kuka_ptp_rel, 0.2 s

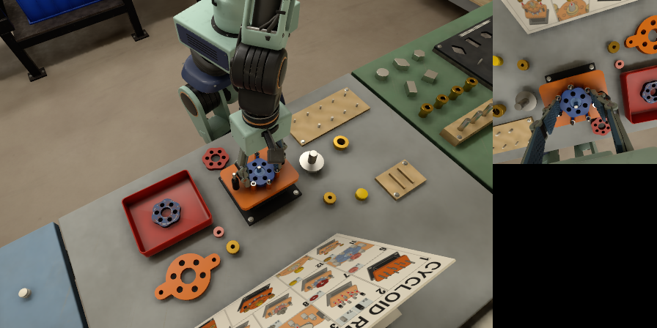R joints 11 29 -34 125 30 34 -52, 330 -252 95, 1 0 -100, -26 -96 0, 69. Torso joints 422. Base. Camera 566 -515 682, -39 36 -85, 73 69 -4

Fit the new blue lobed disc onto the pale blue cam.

PTP_REL {A1 0.28, A2 0.28, A3 0.31, A4 0.04, A5 0.30, A6 -0.32, A7 -0.27}
GRIP(59.4)
